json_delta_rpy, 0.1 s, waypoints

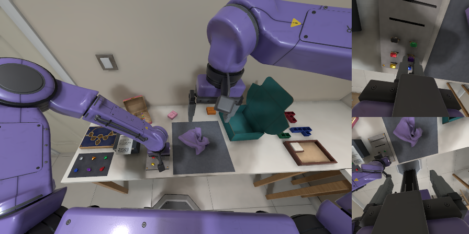R 348 -88 380, 0 0 -100, 0 -100 0, 94. L 347 83 47, 3 0 -100, 7 -100 0, 15. Base. Camera 127 2 645, 63 2 -78, 3 -100 0

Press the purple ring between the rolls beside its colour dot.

{"right": {"position": {"x": -0.3, "y": 0.2, "z": 0.2}}, "left": {"position": {"x": 22.8, "y": 10.5, "z": 44.9}, "rotation": {"roll": 0.0, "pitch": 0.0, "yaw": 0.4}, "grip": 0.00}, "base": {"forward": -0.2, "left": 0.0, "turn_left": 0.0}}
